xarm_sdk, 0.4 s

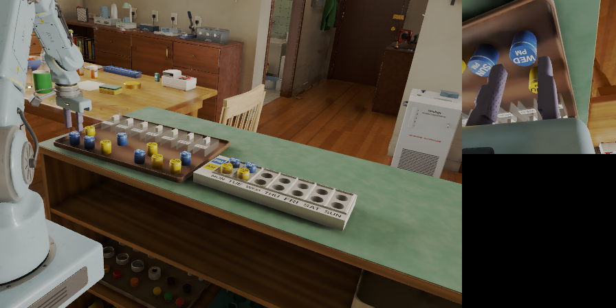R 515 344 63, 0 0 -100, 5 100 0, 37. Base. Camera -247 -546 469, 83 39 -39, 45 -89 8
arm.set_servo_cartesian([515.4, 343.6, 62.9, 179.8, 0.2, 176.9])
arm.set_gripper_position(436)
base.move(0.0, 0.0, 0.0)

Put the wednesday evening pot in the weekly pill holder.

arm.set_servo_cartesian([514.3, 340.5, 39.9, 179.9, 0.1, 176.9])
arm.set_gripper_position(307)
